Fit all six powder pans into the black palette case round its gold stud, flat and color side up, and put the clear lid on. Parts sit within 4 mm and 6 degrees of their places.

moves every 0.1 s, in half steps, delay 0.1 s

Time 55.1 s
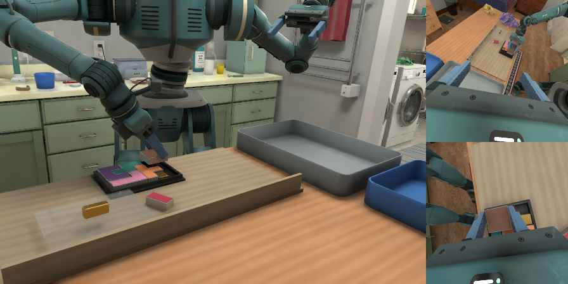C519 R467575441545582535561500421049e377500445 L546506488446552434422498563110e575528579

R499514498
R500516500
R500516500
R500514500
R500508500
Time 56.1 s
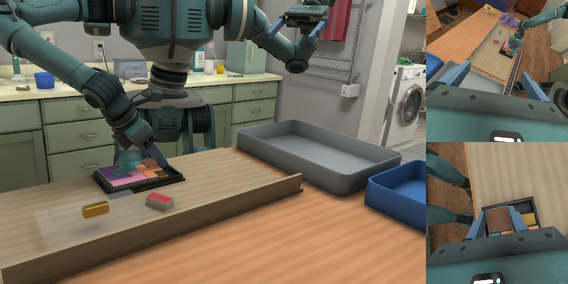C519 R467580441545582535561500420049e378502445 L546506487446552434422498563110e576528579

R500500500501500502507
hold
hold
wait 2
R500490500
R500478500
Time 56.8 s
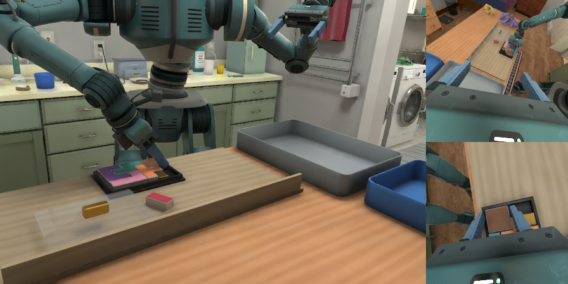C519 R467580441545582535561501420056e378502445 L546506488446552434422498563110e576528579

R502462495499504498500
R504452485502512499482
R508458473502520499500
R509474461500528500500
R510488454500534500500
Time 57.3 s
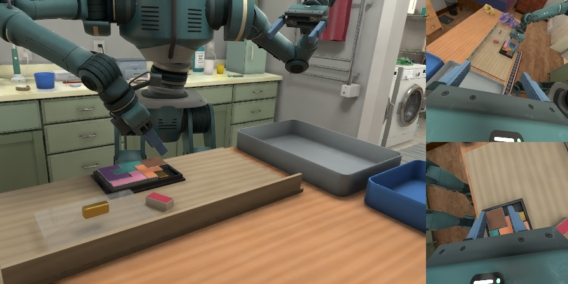C519 R469571437549582530552501414042e376497445 L546506488446552434422498563110e576528579

R511496449500536500500
R512500449499536498500e505490498
R513500450499536498500e507488497
R511500451499536498500e509490496
R511502451502536499500e512488493
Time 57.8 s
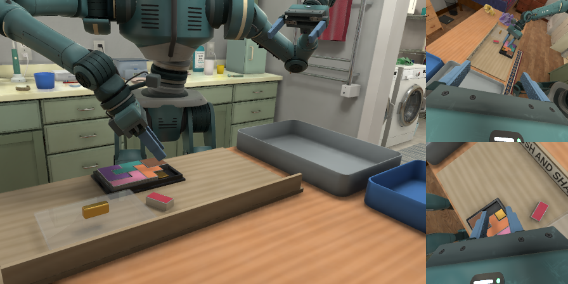C519 R472570424556582513521500402038e377495444 L546506488446552434422498563110e575528579

R513500450502536499500 Le507502495
R512498449500536500500
R511496449497536499500
R510502452499536498500
R511500449499536498500
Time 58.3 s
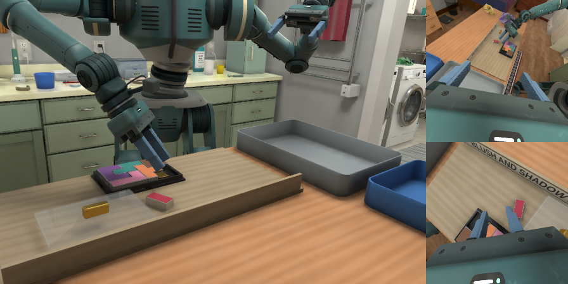C519 R475570411558582494489500401038e382490443 L546506488446552434422498563110e575528579

R511504451500536500500e535480491
R510510452500536500500e535492491
R508516455500534500500e532504493
R505518467500526500500e524510494
R505514481500516500500e520504496
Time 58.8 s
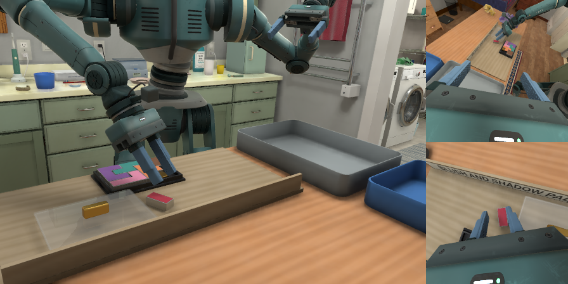C519 R478572398553581476459500409038e390487440 L546506488446552434422498563110e576528579

R502506490
R500504496500502500500
R499500498
hold
R500502500
R500514500
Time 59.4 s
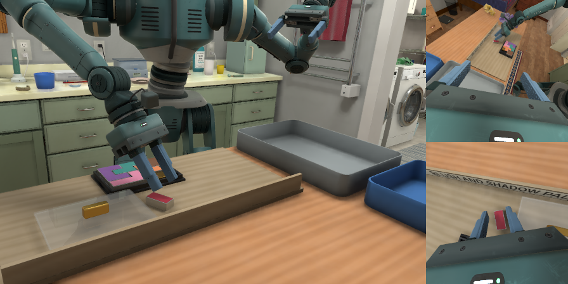C519 R478574396552581473454500411038e392488440 L546506488446552434422498563110e576528579

R500528500501502502500
R500532500
R500528500e504522500 Le498500501
R498522501e496522502
R497514499498500501481e496518502
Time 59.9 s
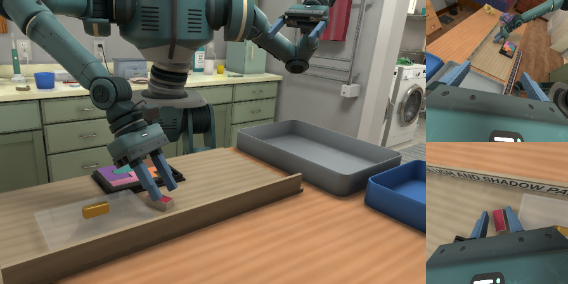C519 R478580396551582473453500412038e394492440 L546506488446552434422498563110e576528579

R499506498e498510501
R502500499500500500500e500504500
Re502502499
hold
hold
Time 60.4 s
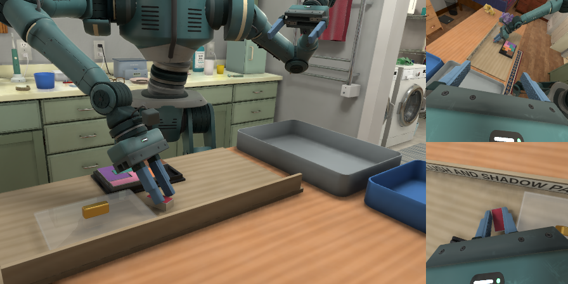C519 R478581396551582473453500412024e393495440 L546506488446552434422498563110e575528579

R500500500500500500494
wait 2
R500490500
R501478502
R500460511500504500500
R499450527500510500500
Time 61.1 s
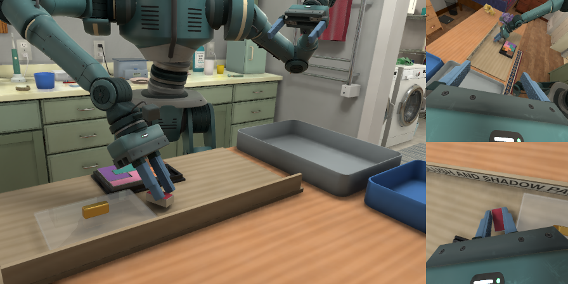C519 R478578397551582473453500412024e393493440 L546506487446552434422498563110e575528579

R498456551503518501500e470482507 Le502500499
R500470570503526501500e464508507
R498488580500532500500e473524508 Le502498499
R498498580499534498500e486528504
R500512579500532500500
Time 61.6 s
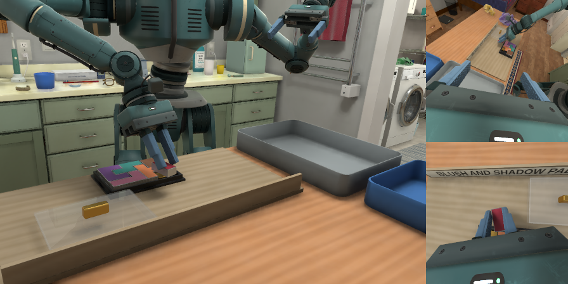C519 R477570412544582463436499423024e386491441 L546506488446552434422498563110e576528579

R500518574500530500500
R501516556500524500500
R498514536500516500500
R499508518
R501504506502502499500
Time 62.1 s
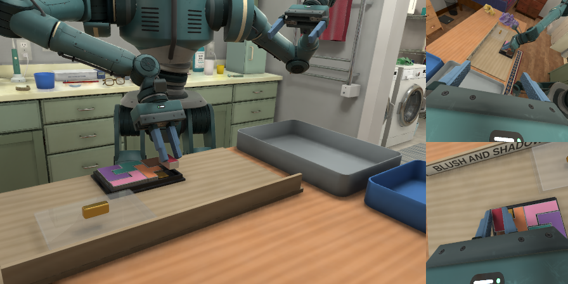C519 R477573427535581454421499439024e388500441 L546506488446552434422498563110e576528579

hold
R499500498500500500500
hold
R499504498
R499508498497500499500
R500512500
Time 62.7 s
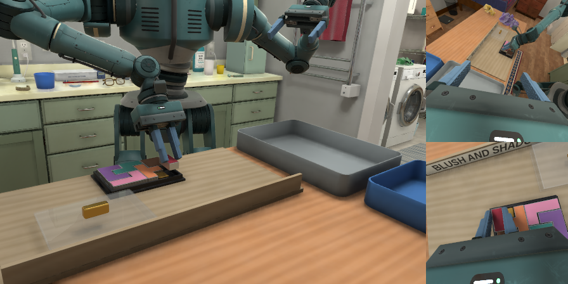C519 R477574427535581454421500439024e388500441 L546506488446552434422498563110e576528579

R500512500
R500514500
R500516500
R500516500e503506501
R500516500e506500499
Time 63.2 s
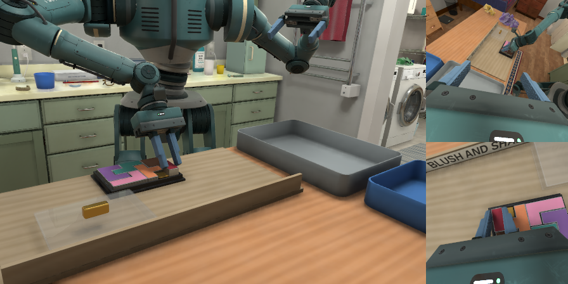C519 R477578427536581453421499439024e389503442 L546506488446552434422498563110e576528579

R500510500e504502500
R500506500
hold
hold
R500502500500500500510
R500502500500500500507
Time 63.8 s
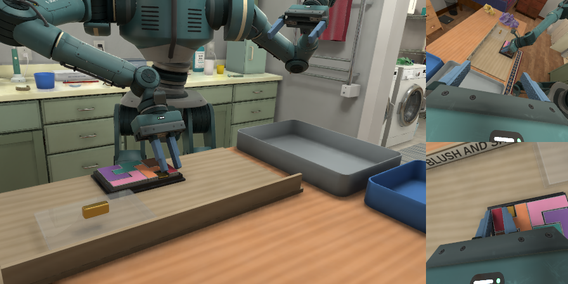C519 R477579427536581453421500439024e389504442 L546506488446552434422498563110e575528579

hold
hold
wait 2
R500490500
R499478498
R494458487
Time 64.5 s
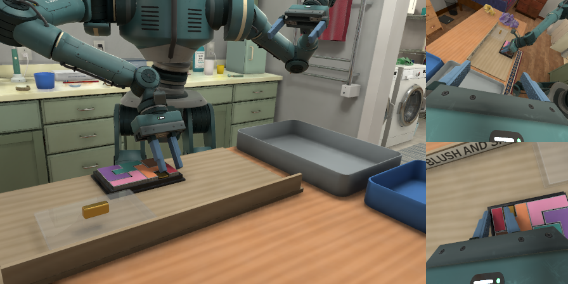C519 R477579427536581453421500439031e389503442 L546506488446552434422498563110e575528579

R487444475500500500526
R476440451e469448503
R465446430
R459462417
R456478415
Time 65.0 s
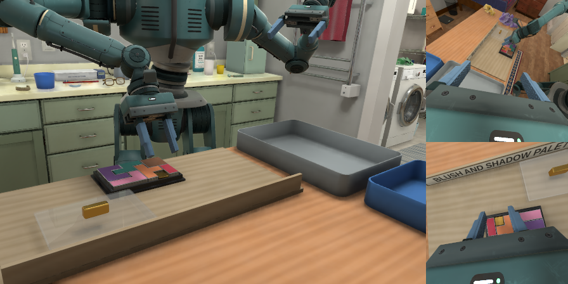C519 R472566417535581453421499439052e382493442 L546506488446552434422498563110e576528579

R455492413e476480510
R455498413
R457500412
R456506415500502500500
R456510415
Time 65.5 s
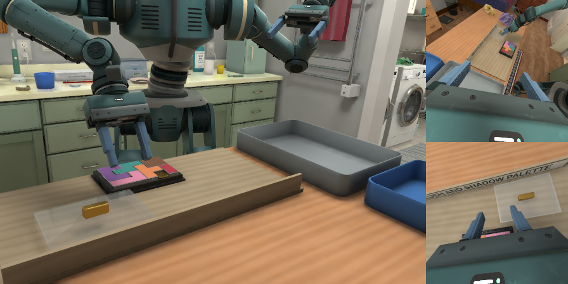C519 R461564394535581454421499439057e376489444 L546506488446552434422498563110e575528579

R459516422
R470516441
R481514462
R492506482498500501500
R498502495
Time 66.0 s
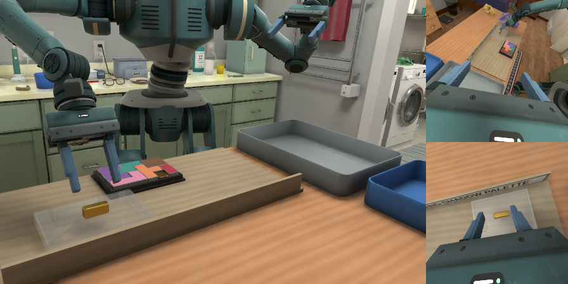C519 R452567377535581454420500440057e377491444 L546506487446552434422498563110e575528579

hold
hold
R499514503501500502500
R499528503e511508495
R501540502e510512498
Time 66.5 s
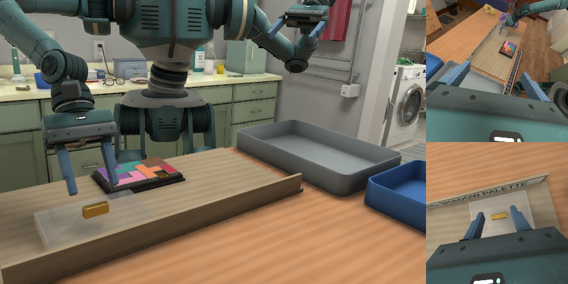C519 R452568376534581453420499440057e378492444 L546506488446552434422498563110e575528579

R500542500e510516498
R498532501
R498518501500500500480
R500506500
R502502499
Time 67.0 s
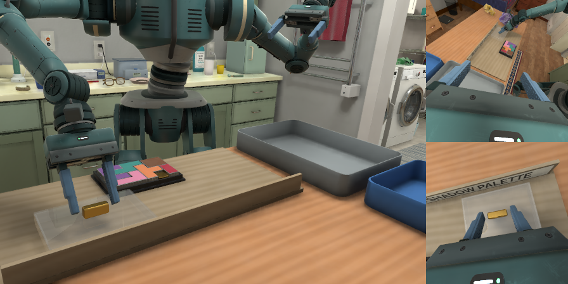C519 R451577377534582453420499440054e380495443 L546506487446552434422498563110e576528579

R501500497
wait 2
R498500501500500500493
R500500500500500500504
R500500500
R500500500
hold
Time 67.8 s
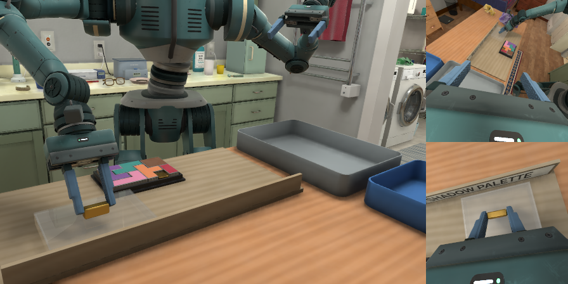C519 R452577377534582453420499440042e380495443 L546506488446552434422498563110e576528579

hold
R500490500
R500478500
R501458502
R502446510
R505450531
R508468553
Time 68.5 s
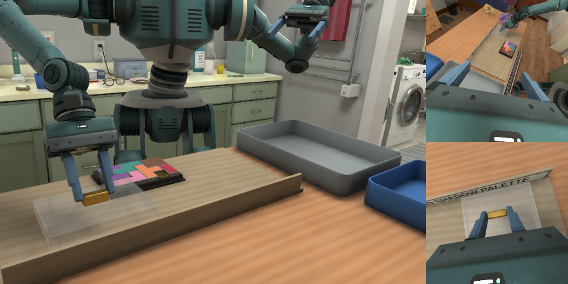C519 R452570377534582453420499440042e378492444 L546506487446552434422498563110e576528579

R513484573
R514494586e474496511
R514500592e474500511
R514502592e484506509
R514504592e485508506
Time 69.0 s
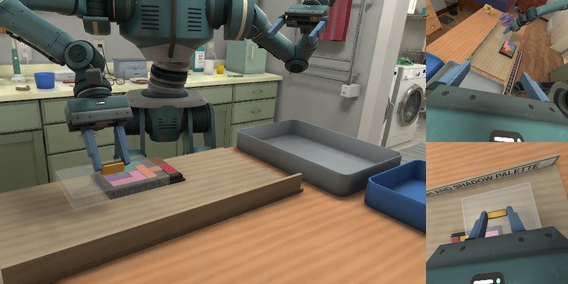C519 R454565396534581453420498440042e371489447 L546506487446552434422498563110e575528579

R514504592e490512507
R513510588e499518503
R513518584e502520499
R510520563
R506516539
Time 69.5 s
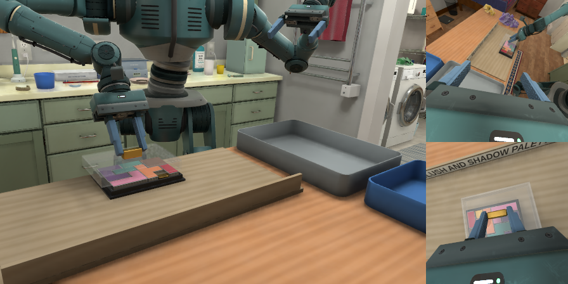C519 R458567420534581453420499440042e369493448 L546506488446552434422498563110e575528579

R504506518
hold
R500500500
hold
hold
hold
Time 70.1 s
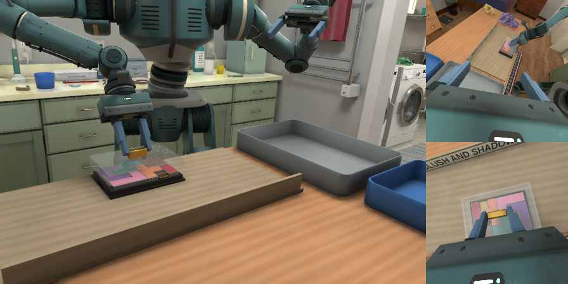C519 R459569425535581453420499440042e370495448 L546506487446552434422498563110e575528579

R500504500
R501508502498502501500
R501512502
R500514500
R500516500
R500514500
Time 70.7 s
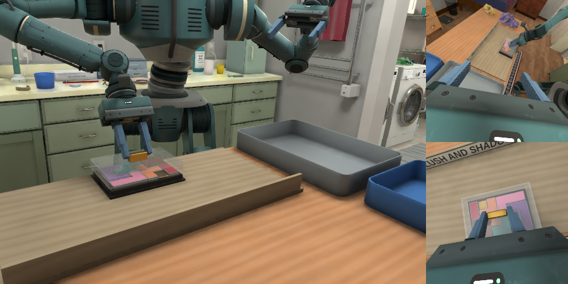C519 R459572425534581452420498440042e370497448 L546506487446552434422498563110e575528579

R500512500
R500512500
R500512500
R500510500
R498508501
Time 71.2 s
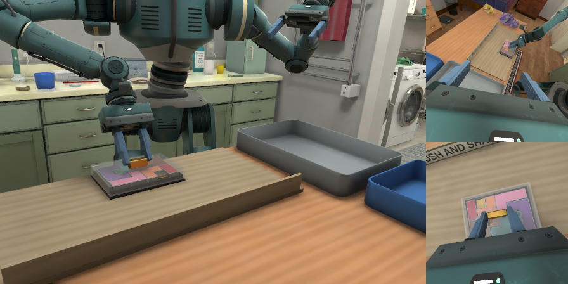C519 R459575425534581452420499440042e371499448 L546506487446552434422498563110e575528579

hold
hold
R500508500500500500512
hold
R500506500
R500500500498500501500
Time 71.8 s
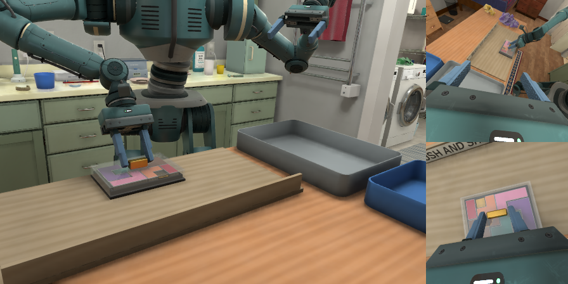C519 R459576425534581453420499440054e371500448 L546506488446552434422498563110e575528579

R500494500498500501536
R500486500
R498468501e496478500
R499448503e491462500
R497434508
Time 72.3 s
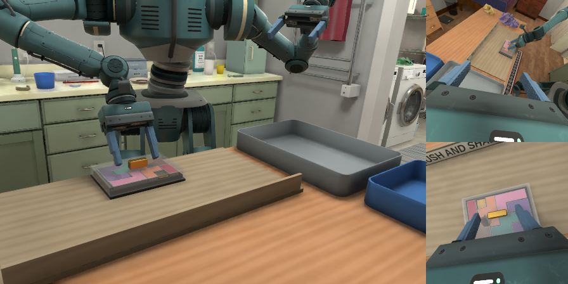C519 R459572425534581452420498440085e370496448 L546506487446552434422498563110e575528579

R493426514
R487424521
R485428526e476460515
R489442525e483468512
R492462517e486476508
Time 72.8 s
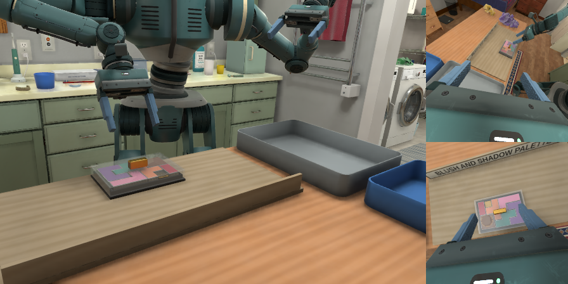C519 R456553430534581452420498440090e364486451 L546506488446552434422498563110e576528579

R496478511
hold
hold
hold
hold
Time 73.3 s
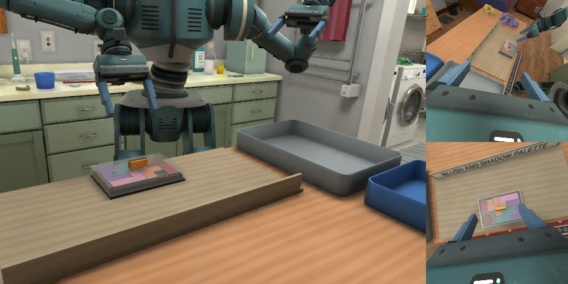C519 R455549432534581452420498440090e364485451 L546506487446552434422498563110e575528579

R500500500
hold
hold
hold
hold
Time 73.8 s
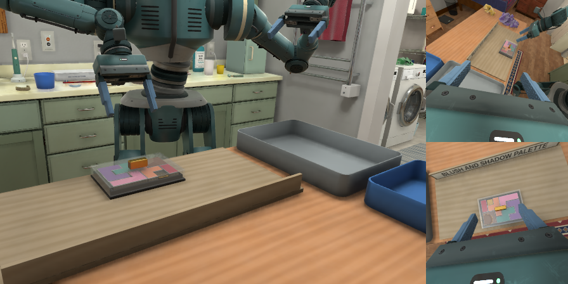C519 R455549432534581452420498440090e364485451 L546506488446552434422498563110e575528579

done
